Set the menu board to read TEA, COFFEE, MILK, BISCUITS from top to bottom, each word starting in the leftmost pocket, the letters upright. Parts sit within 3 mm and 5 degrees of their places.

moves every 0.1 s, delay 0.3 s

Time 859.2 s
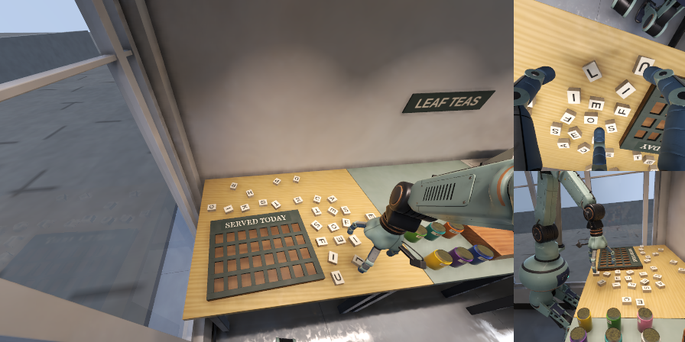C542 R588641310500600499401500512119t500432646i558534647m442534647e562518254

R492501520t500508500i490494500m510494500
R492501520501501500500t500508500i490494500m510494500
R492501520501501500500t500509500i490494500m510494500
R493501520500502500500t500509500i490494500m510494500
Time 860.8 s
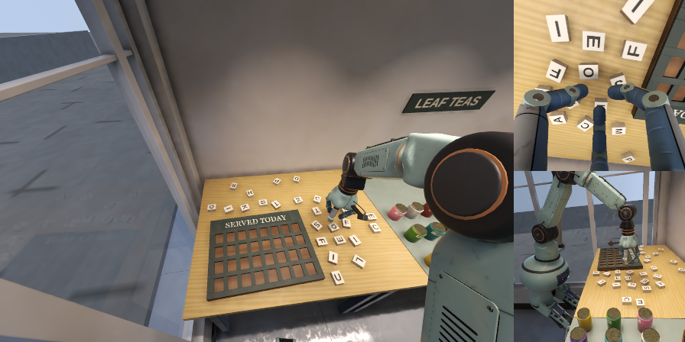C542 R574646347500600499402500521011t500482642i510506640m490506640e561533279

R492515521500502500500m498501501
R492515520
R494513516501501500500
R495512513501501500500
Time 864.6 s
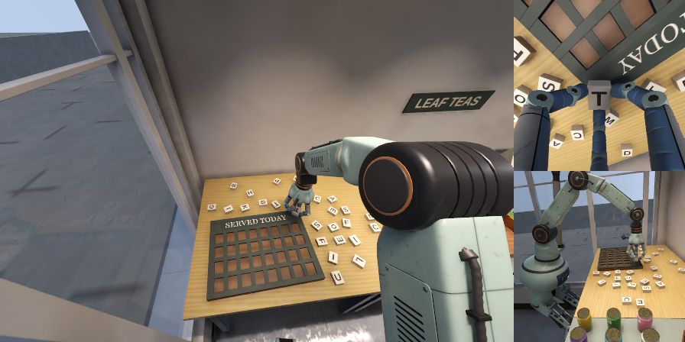C542 R539651355500600500458500591031t500476646i520512646m480511646e548537284

R449500484500546502500i491493496m509495497
R450500484501545502500
R450501483501545503500
R449501482500546504500
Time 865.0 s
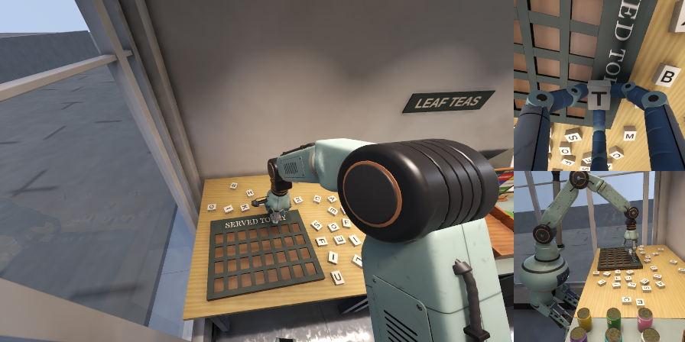C542 R514651346500600500533500594031t500476646i520512646m480511646e537535280

R449501483499546504500
R449501484499546504500
R450502483499546504500
R453503484499543503500
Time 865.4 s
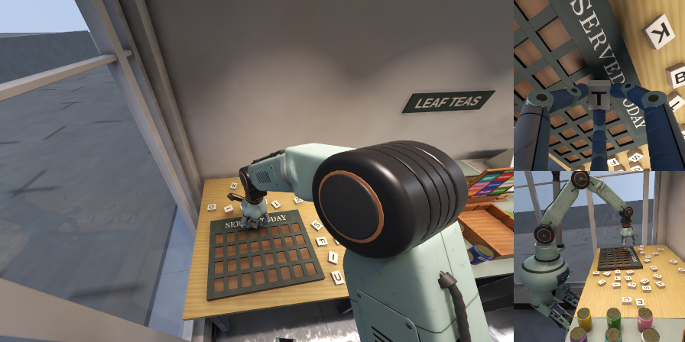C542 R491651339497600502586501552031t500476646i521512646m480512646e528536278

R460506487499536503500
R469507490499528503500
R480507493499519502500
R490505497500510502500m508494496
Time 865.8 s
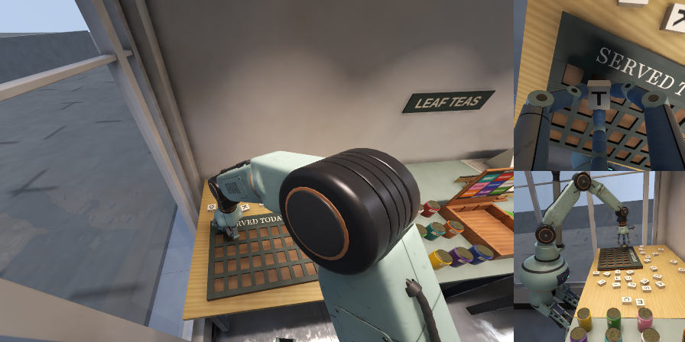C542 R470652332495600504599505489031t500476646i521512646m480512646e519538277

hold
R500501500
hold
hold
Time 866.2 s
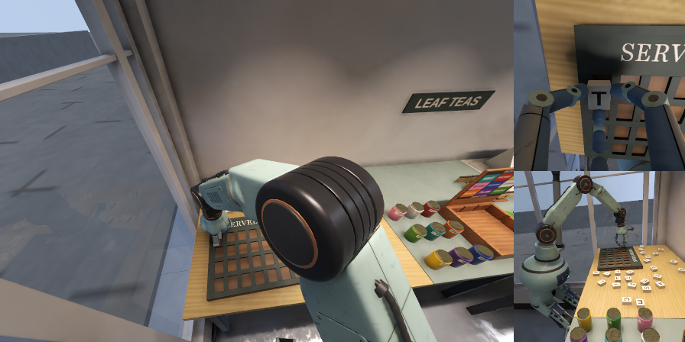C542 R462655329493600505593508465031t500476646i521512646m480511646e516540277

R502506500499499499500
R503512501
R502512501499499499500
R501507500
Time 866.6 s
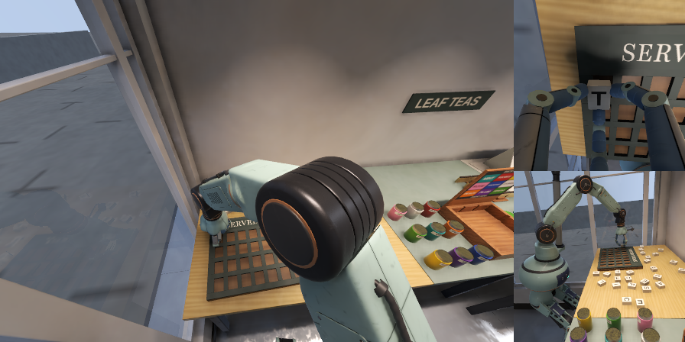C542 R462656329494600504594507465031t500476646i521512646m480511646e516541277

R501504499
R501503499
R501502499i491492495m507496497
R500502500
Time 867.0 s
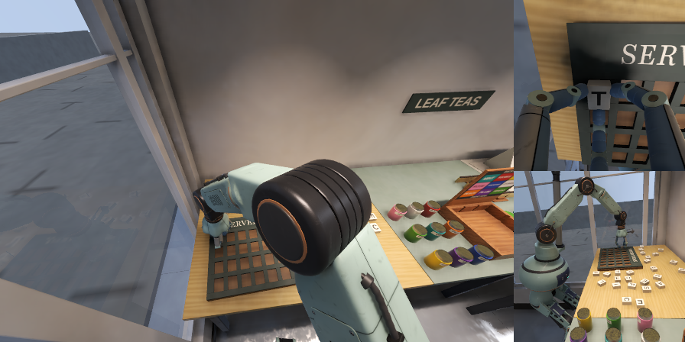C542 R463659329494600503594506466031t500476646i521512646m480511646e515542278

R500501500
hold
hold
Rt500506498i493495497m505497498
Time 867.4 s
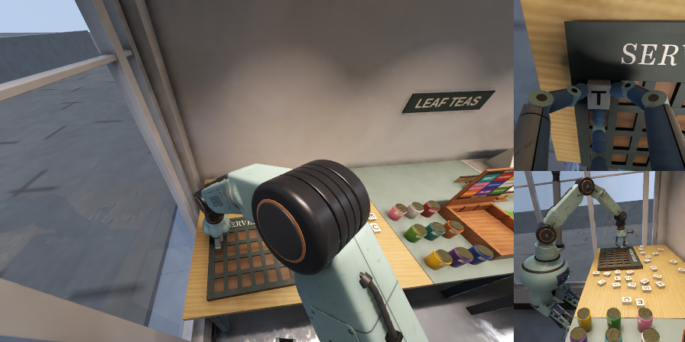C542 R463660329494600503594506466031t500476646i521511646m480510645e515543279

R500500500500499500500t500502499i497498499m502499499
Rt500499500i501500500m499501500
R501499500t500497500i503502500m497502500
R501493500t500497500
R502488501m498501500
R511486503500501500500i501501500m498501500
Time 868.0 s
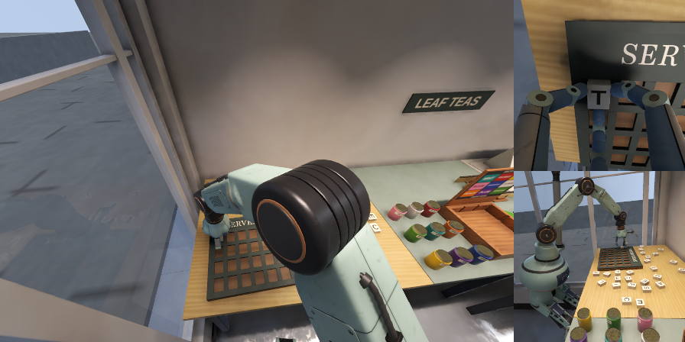C542 R463660329494600503594506467034t500474646i522512646m479511646e515543279

R524487507499502499500i501501500m498502500
R540490511498504498500i501501500m498502501
R553493516498505498500t500499500
R560496517499506498500i501501501m499501501
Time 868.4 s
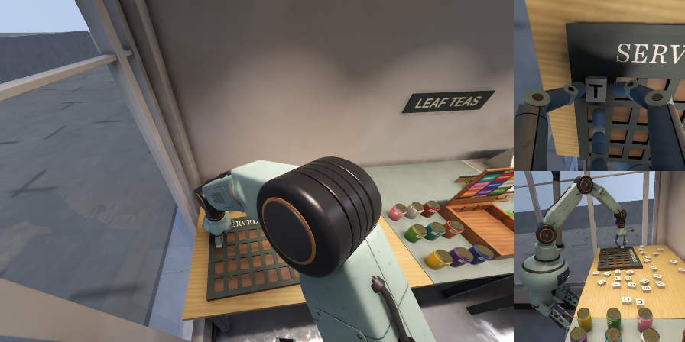C542 R467655330495600503594506466039t500471646i524513646m477512646e519539277

R560497517499506497500
R559498517499505497500i500501500
R558499517499505498500
R560499517499506498500
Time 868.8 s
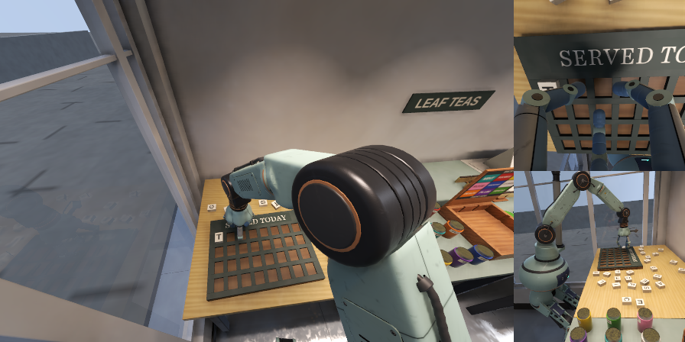C542 R490653337497600501591503459042t500471646i526514647m475514647e530535278

R559499516500506499500
R559500517500506499500
R558501517500505499500
R559501517500505499500
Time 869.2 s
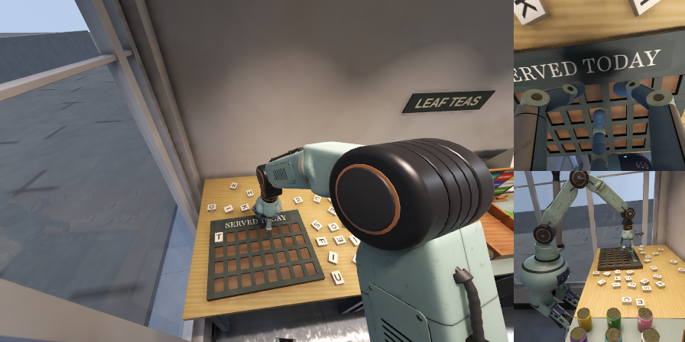C542 R513652343499600500588500452042t500471646i525515646m475514647e538535280

R559500517500506499500
R558501516500506499500
R559502517501505499500
R559502517501505500500
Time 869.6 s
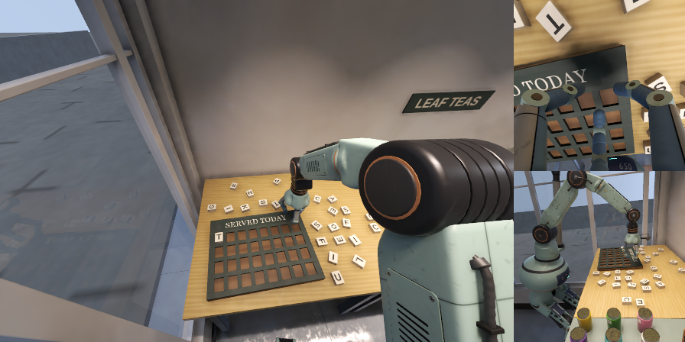C542 R543652352500600499583500444042t500471646i525515646m475514647e551537284

R559502516500506500500
R551506514500505499500
R543510513500504499500
R528511508500503499500
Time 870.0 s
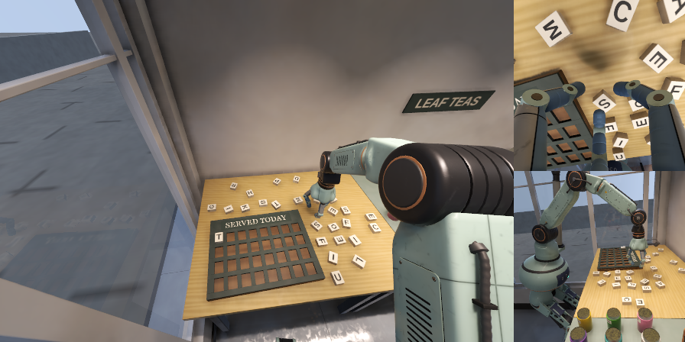C542 R566653359499600500578500438042t500471646i525515646m475514647e559541287

R517511505
R507507502
hold
hold
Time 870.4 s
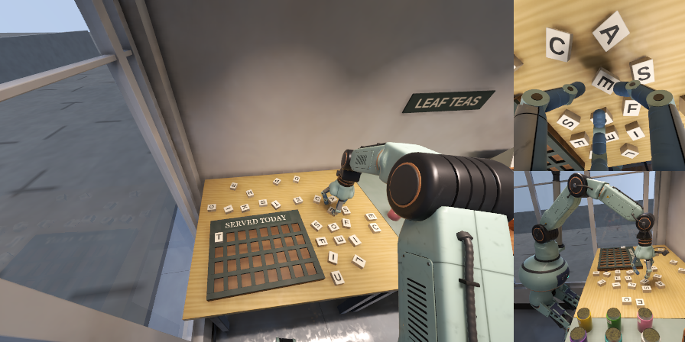C542 R584656364500600499574500433042t500471646i525515646m475514647e567548292

hold
R500508500501501500500
R500516499501502500500
R500516499
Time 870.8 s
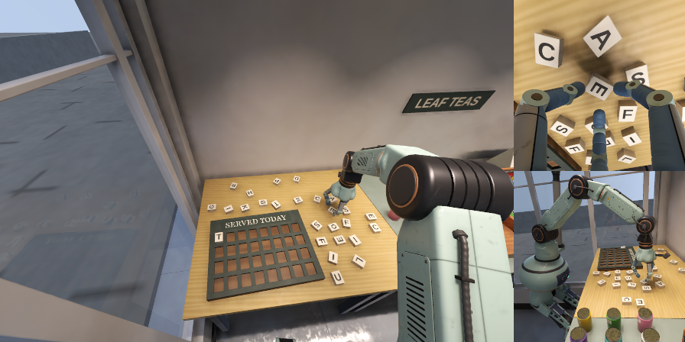C542 R586658364500600499574499433042t500471646i525515646m475514647e568550293

R500511500
R500505500
hold
hold
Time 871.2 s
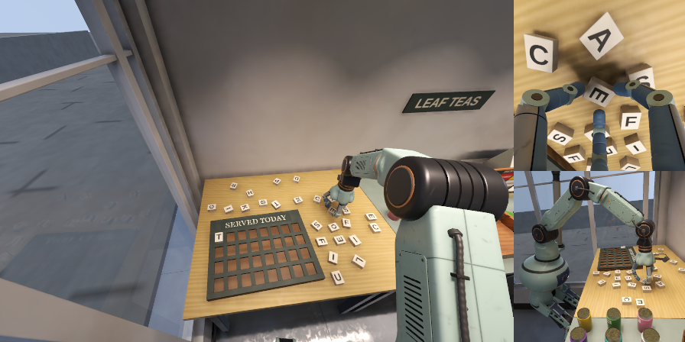C542 R586664364500600500573500431042t500471646i525515646m475514647e569552294

Rt500504500i496498500m504497500
hold
Rt500504500i496498500m505497500
Rt500504500i496498500m505498500
Rt500501500i499499500m502499499
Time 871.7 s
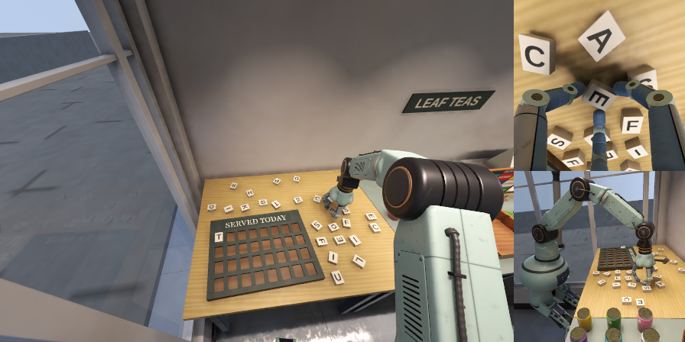C542 R586664364500600500573500431038t500473646i524514646m477513647e569552294

R500501500t500504498i494497497m506497497
Rt500507497i490494495m510494495
Rt500508497i489494495m511494495
R500494500
R500482500
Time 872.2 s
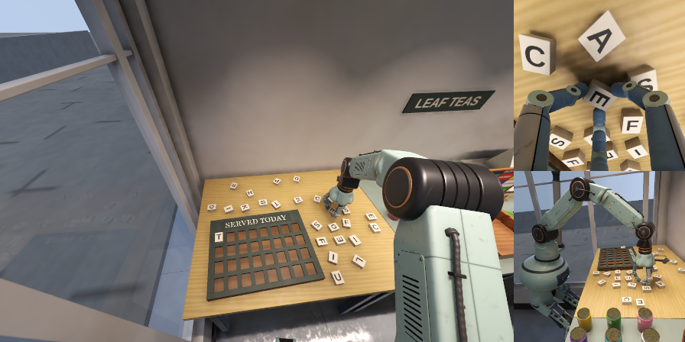C542 R586665364500600500573500431033t500475646i521512646m479512646e569552294

R494475498500496500500
R482474494499489500500
R467479490499479500500
R451486487500469500500
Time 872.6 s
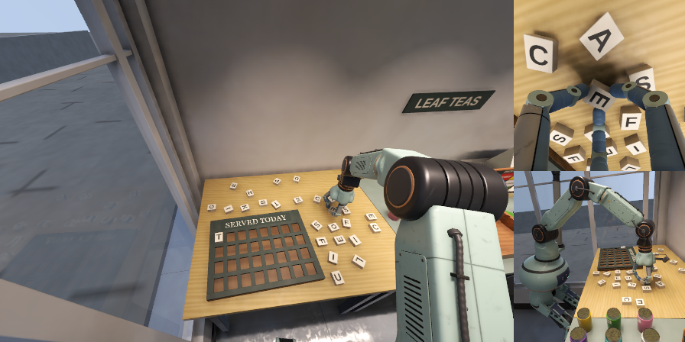C542 R586661364500600500573500431032t500476646i521512646m479511646e568550293

R442491484500463500500
R440495483500462500500
R439498482499462500500
R440499482499462500500
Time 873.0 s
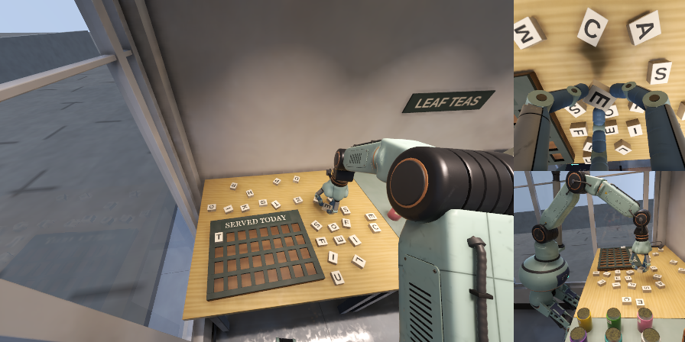C542 R572652360500600500590500457032t500476646i521512646m479511646e561542287

R439500482500461501500
R439500483500461501500
R441500483500462501500
R441500483501463502500
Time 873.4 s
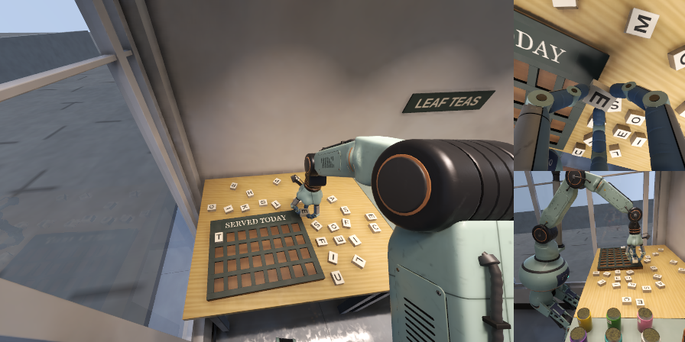C542 R546651352501600500599499514032t500476646i521512646m479511646e551536282

R439501482502462503500
R440501482502462503500
R440501482502461502500
R441502483502462502500
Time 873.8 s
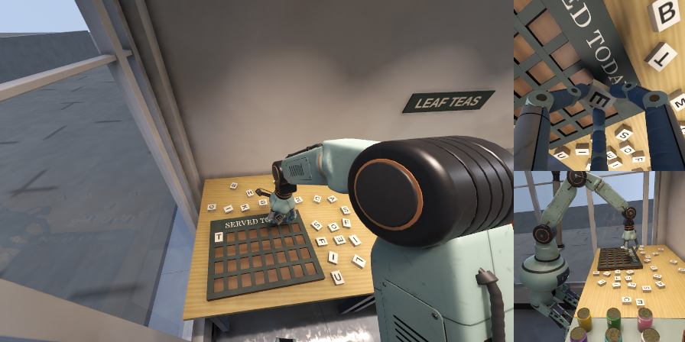C542 R515651343499600501569500573032t500476646i521512646m479511646e538533278

R444504484503465502500
R452506486503469501500
R463506490502476501500
R477507494501485501500
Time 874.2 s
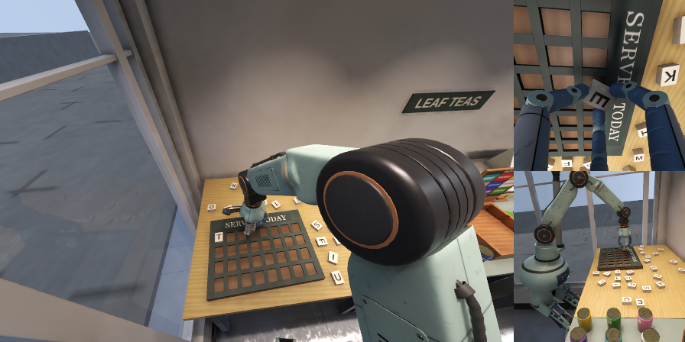C542 R489651335495600503517498599032t500476646i521512646m479511646e528534276

R488505496501492501500
R496502499
hold
hold
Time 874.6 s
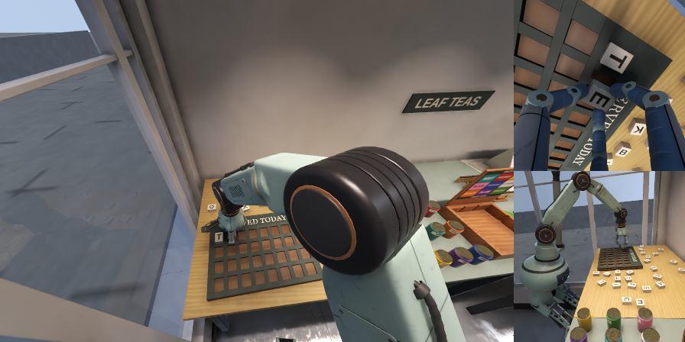C542 R475654331493600504485495599032t500476646i521512646m479511646e523537276

R500507501499500500500
R499513502498499500500
R499511502
R500507501
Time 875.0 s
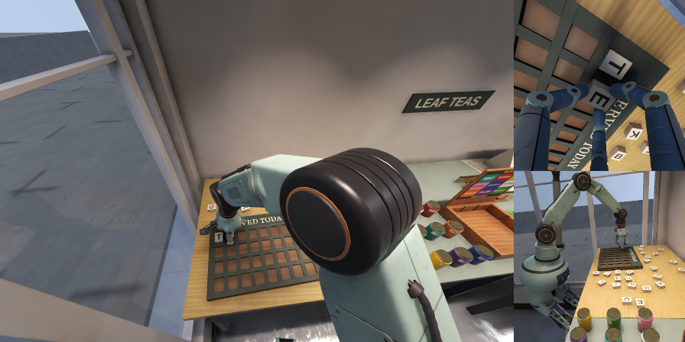C542 R474655331493600504484495599032t500476646i521512646m479511646e522537277

R502504499
R502503499
hold
R500502500500500499500
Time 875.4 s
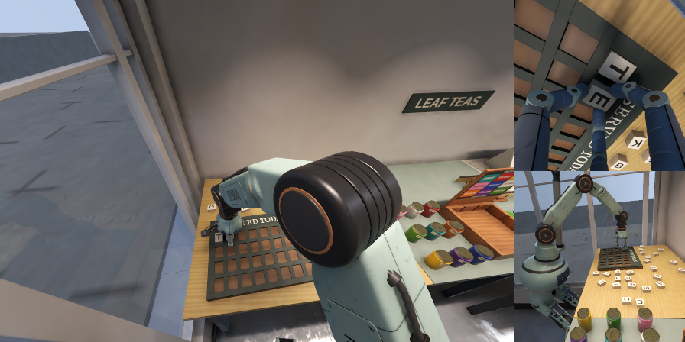C542 R474659332492600502483496598032t500476646i521512646m479511646e521540279

hold
hold
hold
R500500500500499500500t500503499i495498498m506497498
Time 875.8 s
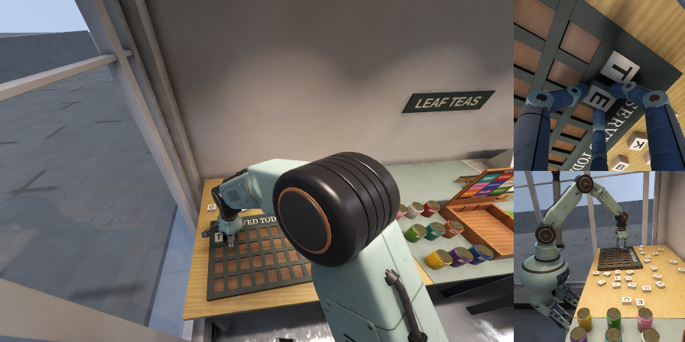C542 R474660331493600502483497598032t500476646i521512646m479511646e521540279

Rt500499500i499500500m501500500
R500499500t500498500i502501500m498501500
R500498500t500497500i503502500m497502500
R500493500
R502488501500499500500t500499500i501501500
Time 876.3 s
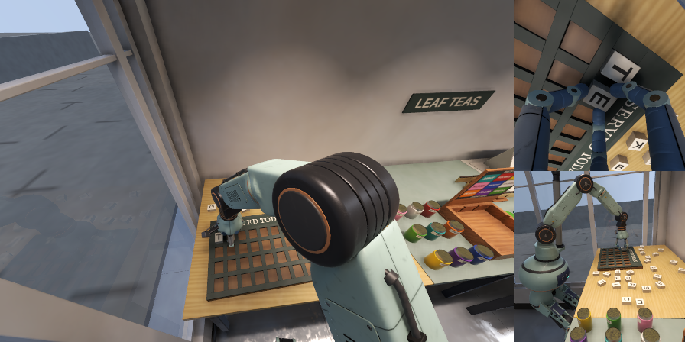C542 R474660331493600502482496598034t500475646i522512646m479512646e521540279

R511487505500497500500t500499500m498501500
R523488510499496499500t500499500i501500500m498501500
R539491516499493498500
R551493522500490497500t500499500m499501500
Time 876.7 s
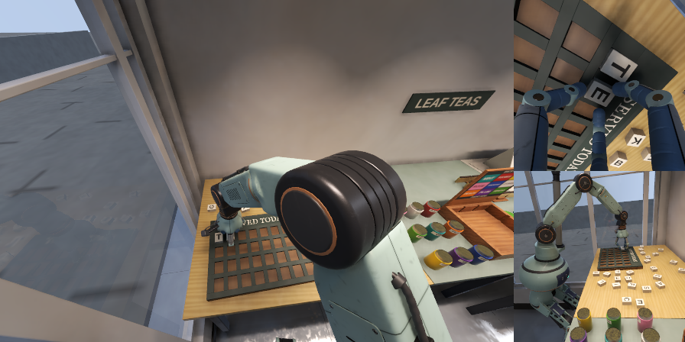C542 R475657332493600502481496598039t500472646i524514646m476513646e522539278

R556496523500490496500i501501500
R557497524500490496500
R557499524499489497500
R556499525499489498500
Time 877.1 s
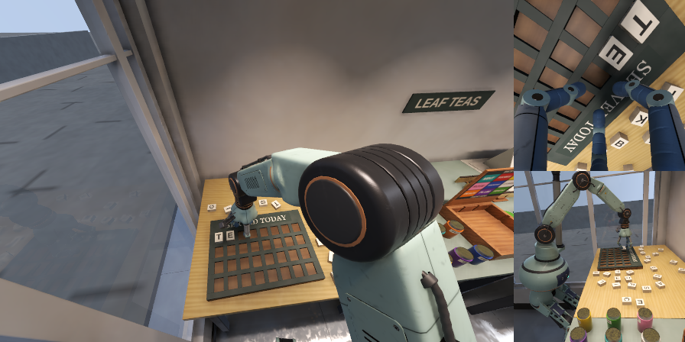C542 R493653340496600501469498595042t500471646i525514646m475514646e532536280

R556499524500489498500
R557499524501489498500
R557500524501490499500
R555501524500490500500
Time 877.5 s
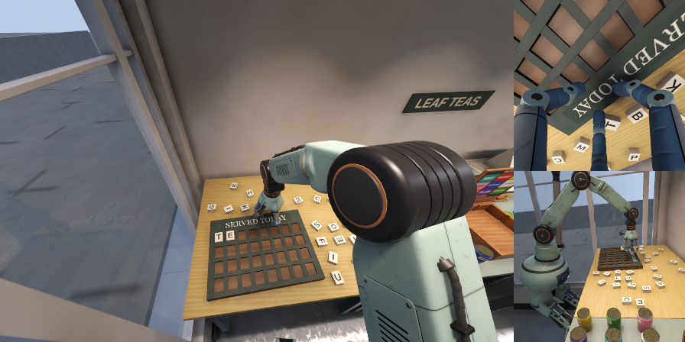C542 R518652350499600499454500589043t500471646i526515646m474514646e541538284

R555501524500489499500
R556501524501489499500
R557501523501489499500
R557501524500489499500
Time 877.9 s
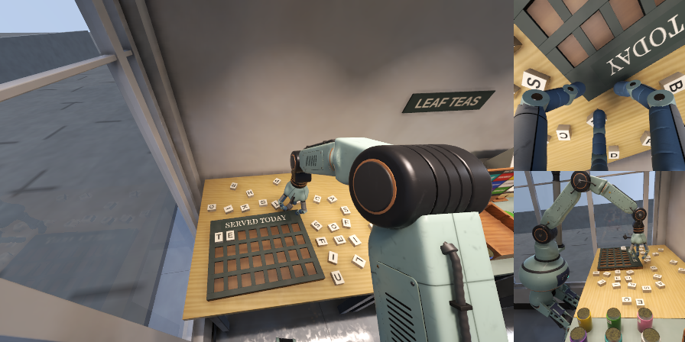C542 R543652361499600499440500580043t500471646i526515646m474515646e551543289

R557502524500489499500
R555503523501490500500
R549506521501491500500
R539509517500493499500
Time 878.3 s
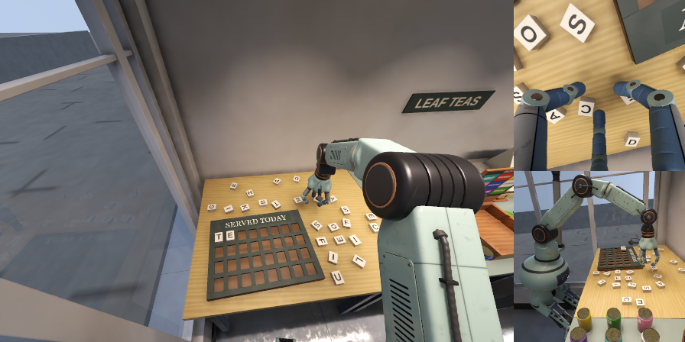C542 R568653372500600499428500569043t500471646i526515646m474515646e562552296

R527511512500495499500
R516511507501497499500
R507507503
hold
